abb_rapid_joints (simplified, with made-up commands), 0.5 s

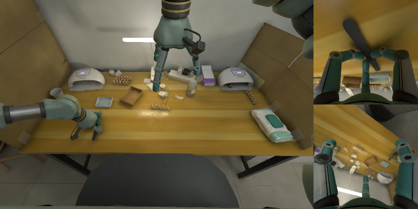R joints 112 18 -85 98 -110 122 130, 439 -35 376, 0 0 -100, 0 100 0, 142, tips 0 -82 147, 71 41 147, -71 41 147. L joints 74 61 -107 109 80 -60 -6, 458 314 5, 22 -12 -97, -17 97 -16, 15, tips 0 21 133, 9 -7 132, -12 -7 130. Torso joints 354. Camera 102 3 632, 63 0 -78, 1 -100 0
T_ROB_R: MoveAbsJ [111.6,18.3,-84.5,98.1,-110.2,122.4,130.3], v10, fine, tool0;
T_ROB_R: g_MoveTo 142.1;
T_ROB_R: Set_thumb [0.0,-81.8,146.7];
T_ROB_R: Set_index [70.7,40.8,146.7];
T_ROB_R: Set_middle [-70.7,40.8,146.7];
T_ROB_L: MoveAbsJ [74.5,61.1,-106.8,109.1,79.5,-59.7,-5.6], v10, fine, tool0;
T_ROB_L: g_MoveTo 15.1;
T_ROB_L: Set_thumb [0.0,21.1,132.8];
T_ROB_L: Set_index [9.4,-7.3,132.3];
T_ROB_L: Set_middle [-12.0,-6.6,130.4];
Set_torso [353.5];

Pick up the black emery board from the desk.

T_ROB_L: MoveAbsJ [74.5,61.1,-106.8,109.1,79.5,-59.6,-5.6], v10, fine, tool0;
T_ROB_L: g_MoveTo 20.3;
T_ROB_L: Set_thumb [0.0,24.1,132.9];
T_ROB_L: Set_index [12.4,-8.6,132.4];
T_ROB_L: Set_middle [-15.0,-8.6,130.4];
